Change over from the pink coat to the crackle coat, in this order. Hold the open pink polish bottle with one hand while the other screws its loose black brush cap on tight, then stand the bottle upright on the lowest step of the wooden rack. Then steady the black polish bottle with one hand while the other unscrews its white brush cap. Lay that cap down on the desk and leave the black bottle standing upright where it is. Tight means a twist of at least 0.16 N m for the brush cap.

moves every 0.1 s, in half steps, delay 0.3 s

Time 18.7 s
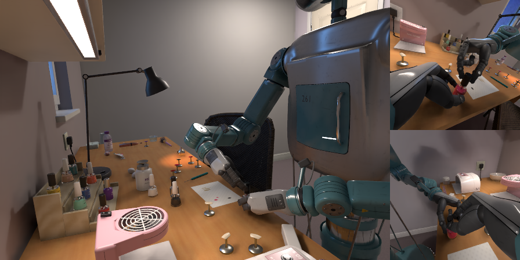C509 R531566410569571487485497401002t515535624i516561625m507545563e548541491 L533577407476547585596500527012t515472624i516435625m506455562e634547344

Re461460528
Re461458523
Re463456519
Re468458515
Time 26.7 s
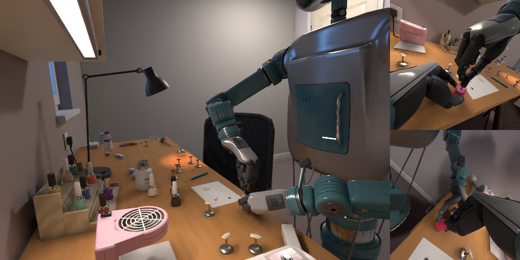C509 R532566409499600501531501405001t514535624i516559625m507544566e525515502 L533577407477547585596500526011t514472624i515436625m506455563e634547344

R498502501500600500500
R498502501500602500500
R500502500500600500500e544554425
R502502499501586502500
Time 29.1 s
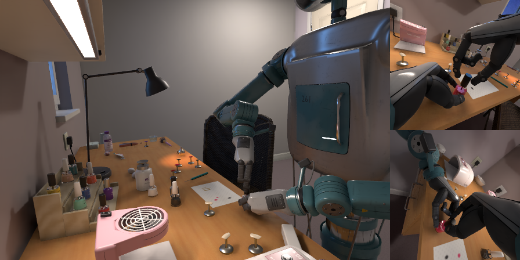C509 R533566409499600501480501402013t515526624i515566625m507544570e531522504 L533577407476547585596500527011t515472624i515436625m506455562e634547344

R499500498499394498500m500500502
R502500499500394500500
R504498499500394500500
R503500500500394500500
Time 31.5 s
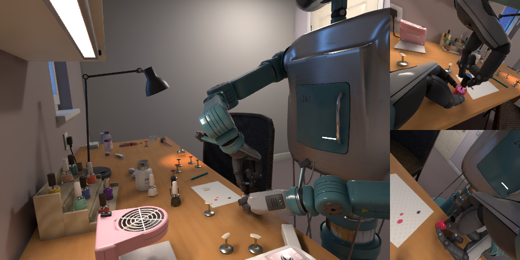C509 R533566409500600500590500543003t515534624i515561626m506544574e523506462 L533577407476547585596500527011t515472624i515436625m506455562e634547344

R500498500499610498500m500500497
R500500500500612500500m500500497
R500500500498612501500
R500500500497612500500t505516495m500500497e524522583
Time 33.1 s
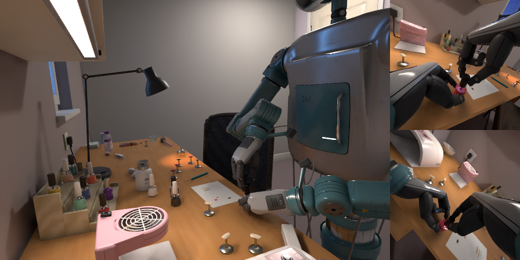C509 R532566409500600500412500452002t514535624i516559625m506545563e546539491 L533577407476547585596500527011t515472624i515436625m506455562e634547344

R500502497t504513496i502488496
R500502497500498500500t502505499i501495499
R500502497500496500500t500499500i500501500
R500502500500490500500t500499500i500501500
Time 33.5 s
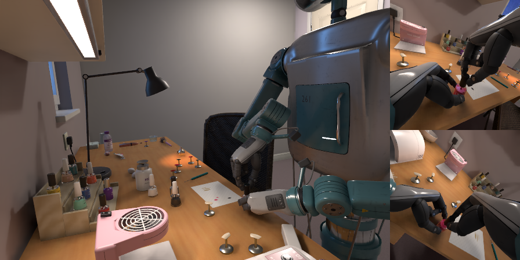C509 R532566409500600500404500470002t515535624i516559625m506545562e549542486 L533577407476547585596500527011t516472624i515436625m506455562e634547344

R500502500500478500500t500499500i499502500
R500500500500462500500t501499500i500502500
R499500498500434500500t501496500i500505500m500500501e462466557
R499500498500408500500t501495500m500499505
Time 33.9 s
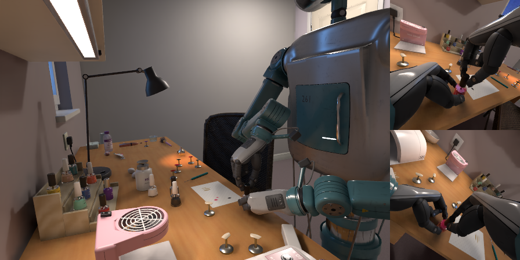C509 R533566409500600500406500467005t514533624i516560625m506545562e549542486 L533577407476547585596500527011t516472624i515436625m506455562e634547344

R500500500500398500500t501495500m500499504
R502500499500396500500m500499507
R500500500500394500500t501499500m500500505
R500498500499394498500t500501500
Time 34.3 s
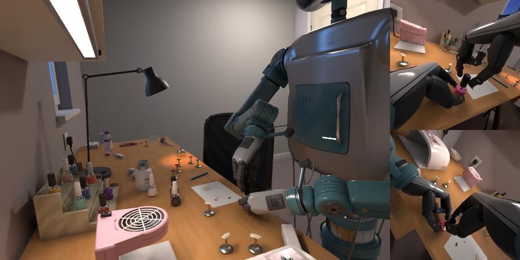C509 R532567409499600501430500429011t514529624i516565625m506545564e542535497 L533577407476547585596500526011t515472624i515436625m506455562e634547344

R497498500499396498500m500500502
R499498498499396498500m500500502
R499498498500396497500m500500502
R500500497502396499500m500500502
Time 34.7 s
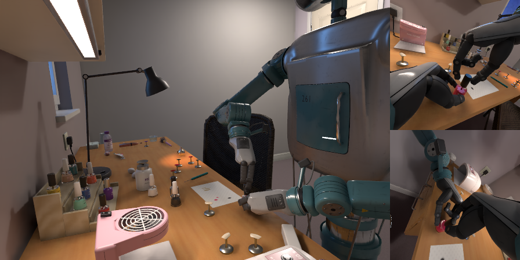C509 R533567409499600501499501400013t515526624i516566625m506544571e531522504 L533577407476547585596500527011t515472624i515436625m506455562e634547344

R502500499500394500500m500500502
R503500500500394500500
R503500500500396500500
R502500499500396500500
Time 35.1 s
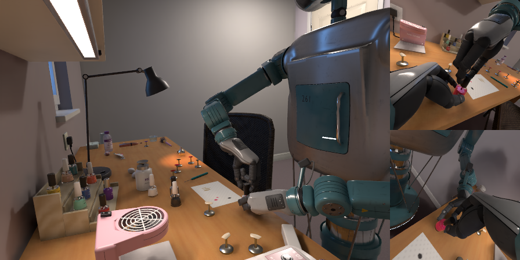C509 R532567409499600501568501427012t515527624i516566625m507544573e523514494 L533577407476547585596500527011t515472624i515436625m506455562e634547344

R500500500500394500500
R500500500500398500500
R500500500501412502500e510472428
R500500500500432503500e503464448
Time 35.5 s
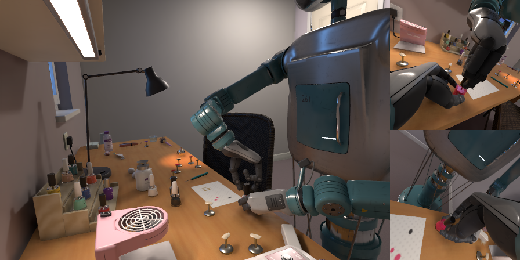C509 R533567409500600500600500495012t515527624i516566625m507544574e522510474 L533577407476547585596500527011t515472624i515436625m506455562e634547344

R500500500498462501500
R500500500500488500500
hold
hold
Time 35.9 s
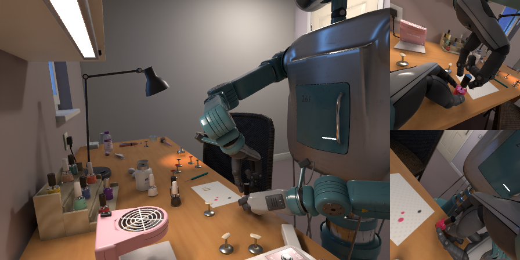C509 R533566409500600500583500556012t515527624i516566625m507544574e524504459 L533577407476547585596500527011t515472624i515436625m506455562e634547344

Rt500502500i500498500
R501502502t500505500i500495500
R501502502500502500500
R500500500500506500500t500504500i500495500
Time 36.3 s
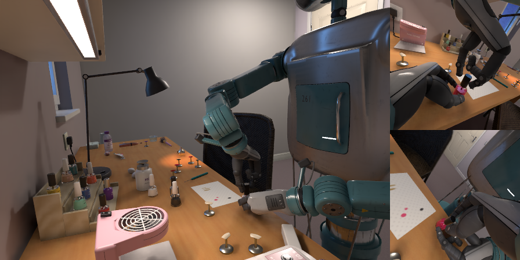C509 R533566409500600500580500561012t515527624i516566625m507544574e524504458 L533577407476547585596500527011t515472624i515436625m506455562e634547344

R500500500500512500500t500504500i500495500
R500500500500520500500t500504500i500499500
R500500500500540500500t500502499i500496499
R499500498500564500500t501508497i502489496m500500498e485508547
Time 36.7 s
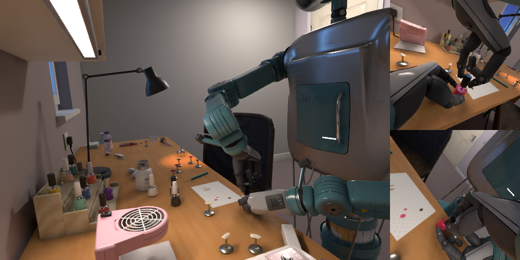C509 R533566409500600500581500559006t515532624i516562626m507544574e524504458 L533577407476547585596500527011t515472624i515436625m506455562e634547344

R499500498500588500500t502514495i503483494m500500497
R500500500500602500500i502486495m500500497
R500500500499610498500t503515495i503485495m500500497e492518604
R498500501499612498500m500500497
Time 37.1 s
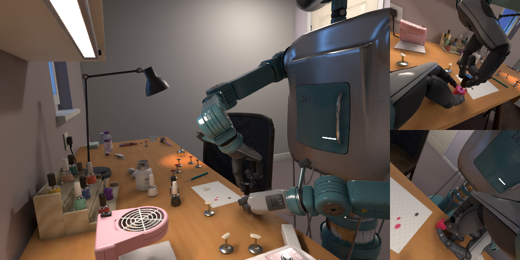C509 R533567409500600500594500533003t514533624i516559625m507544574e522505464 L533577407476547585596500527011t515472624i515436625m506455562e634547344

R498498501500612500500i502486495m500500497
R500500500500612500500i501486494m500500497
R502500499497610500500e521518582
R503500500497608500500t504516495m500500497e545554567
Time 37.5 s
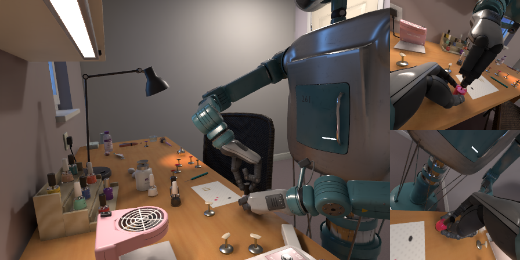C509 R533567409499600501590501457002t514534624i517558625m507544570e520509484 L533577407477547585596500526011t515472624i515436625m506455562e634547344

R503500500497606500500e559578547
R500500500497608500500t505515495m500500497
R499500498498610501500
R502500499498612501500
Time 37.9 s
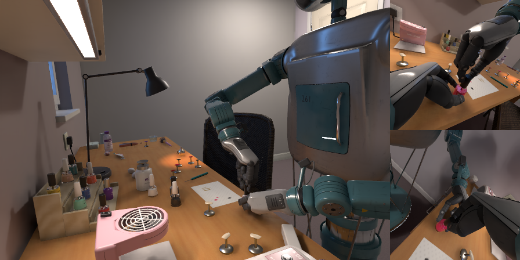C509 R533567409499600501532501405002t513534624i516558625m507544567e525515501 L533577407476547585596500526011t515472624i515436625m506455562e634547344

R502500499498614501500m500501498
R500502500498612501500
R500502500500598500500
R502500499501580502500t506516495i502487495
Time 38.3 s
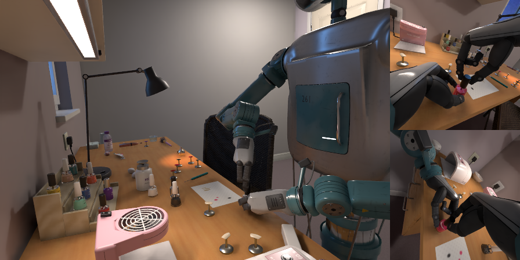C509 R533567409500600501455501411002t513534624i516558625m507544564e536530502 L533577407476547585596500526011t515472624i515436625m506455562e634547344

R502500499501550502500
hold
hold
hold
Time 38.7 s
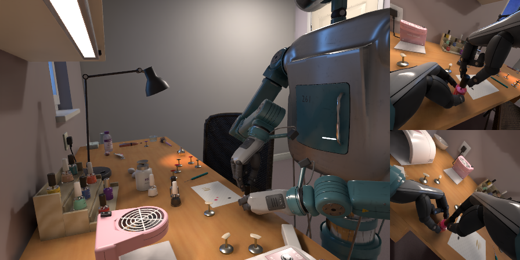C509 R532567409500600500408500462002t514534624i516558625m507545562e548541488 L533577407476547585596500527011t515472624i515436625m506455562e634547344

Rt504513496i502488496
Rt502506499i501495499 Lt503469487i505531486m500500501
R499502498500496500500t500499500i500501500 Lt504465485i507534483
R499502498500492500500t500499500 Lt504464484i506536482
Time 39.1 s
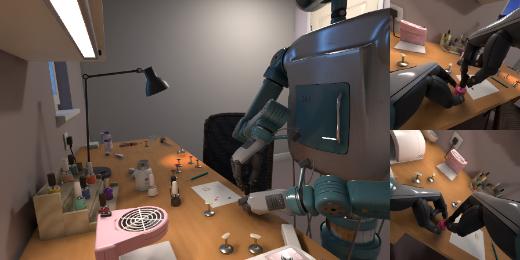C509 R533567409500600500405500470002t515534624i516558625m507545562e549542486 L533577407476547585596500527011t515472624i515436625m506455562e634547344

R500502500493480498500t500498500i500501500
R498502501488466495500i500502500e483486557
R495504504480446489500t501496500i500504500
R495504504474432482500i500504499
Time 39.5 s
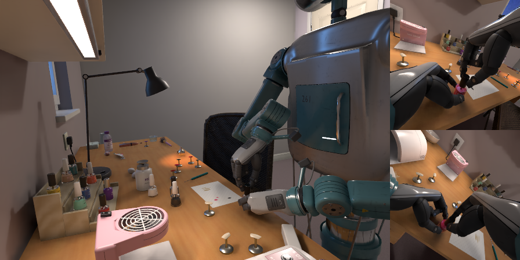C509 R533567409500600500406500467005t514532624i516560625m507545562e549542486 L533577407476547585596500527010t515471624i515436625m507455563e634547344

R495502504473426475500t501497500i500502500
R494502502475426471500t500499500i499501500m500499502
R487502500480428470500i499501500m500499506e461454528
R486502499484430469500i499502500m500500507e465470490 L500502500
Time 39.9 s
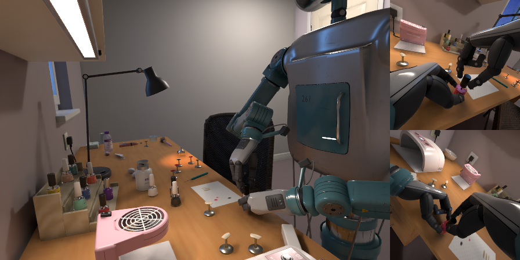C509 R533568409510599489424501435010t514529624i516563625m507545562e545537502 L533577407476547585596500527010t515471624i516436625m507455563e634547344

R488502495487428466500m499499507e464480455
R492502491491428465500i500501500m499501504e462486422
R495500491495436467500m500500502
R499500493499448474500m500500502
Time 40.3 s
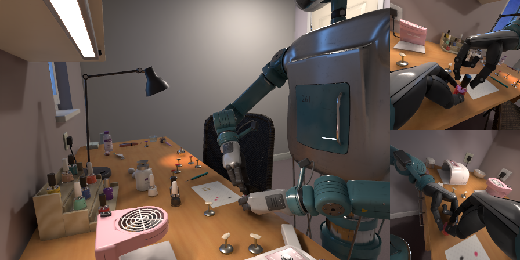C509 R532568409538592489467502405012t515527624i515565625m507544567e537528508 L533577407476547585596500527010t515471624i516436625m507455563e634547344

R500500497500470487500m500500502
Rm500500502
R500500500502498499500t501500500
R500500500m500500501
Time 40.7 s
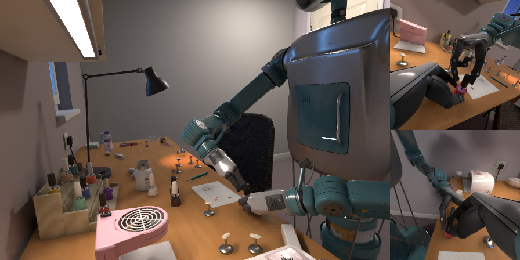C509 R532568408559580508513501401013t515527624i515567625m506544571e530525491 L533578407476547585596500527010t515471624i516436625m507455563e634547344

R500502500500500500500m500500501
hold
Rt500502500i500499500
R497502500502500487500t500505500i500496500
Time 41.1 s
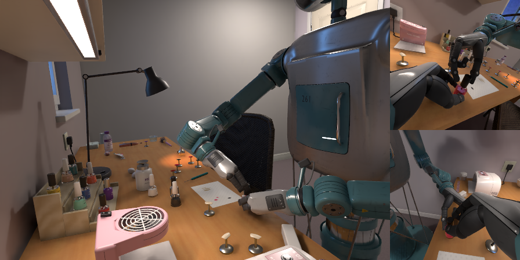C509 R532568408560579512518501402013t515527624i515567625m506544573e530525488 L533578407476547585596500527010t515471624i516436625m507455563e634547344

R494502500505500475500
R493504498505500469500t500499500i500496500
R496504498505500469500i501496500
R499504498503500479500i501496500
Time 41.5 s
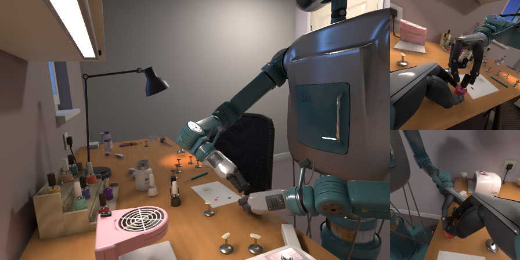C509 R532568408563577512518500402011t515529624i515566625m506544574e530525487 L533578407476547585596500527010t515471624i516436625m507455563e634547344

Ri501496500
Ri500496500
Ri500496500
Ri500496500
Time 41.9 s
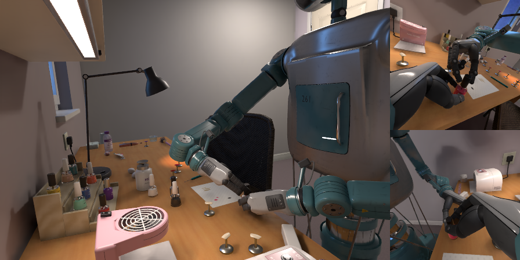C509 R531568408577562514518500402009t515528624i516561625m506544574e530525479 L533578407476547585596500527010t515471624i516436625m507455563e634547344

Rt500506499i500496499
Rt502522493i504481491m500500498
Rt504535485i507469482m500500497
Rt505539481i506464476m500500497
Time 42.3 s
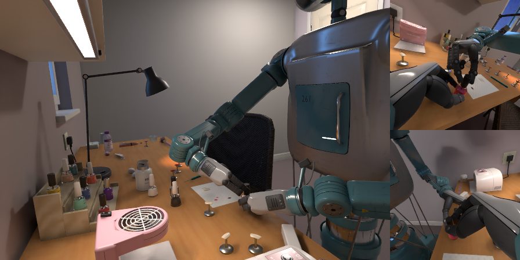C509 R531568408577562514518500402008t515527624i516557626m506544574e530525479 L533578407476547585596500527010t515471624i516436625m507455563e634547344

Ri503465477m500500497
R500500500500502500500t506538481i507464477m500500497
R498502501500514500500m500500497
R498502504500528500500m500500497
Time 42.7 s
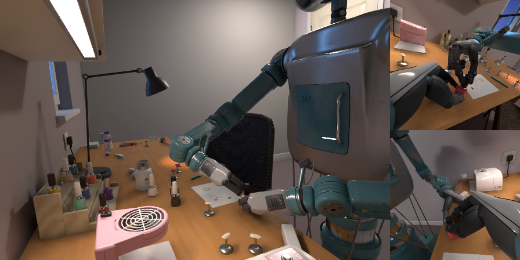C509 R531568408577562514518500402003t515531624i518555625m506544571e530525479 L533578407476547585596500527010t515471624i516436625m507455563e634547344

R498502507500534500500
R498502507500536500500t507539481m500500497
R500502506500536500500
R501502507500536500500m500500497e522512565
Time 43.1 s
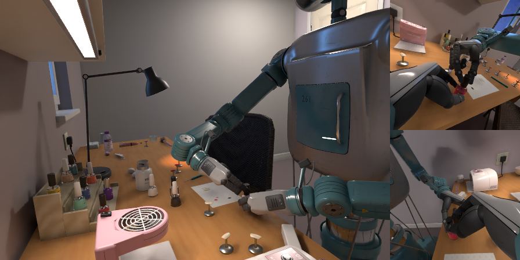C509 R531568408578562507509500400003t515531624i516555625m507544568e532527484 L533578407476547585596500527010t515471624i516436625m507455563e634547344

R501502507500536500500
R501502507499536498500
R502502506499536498500i508465478m500501499
R502502506500536500500
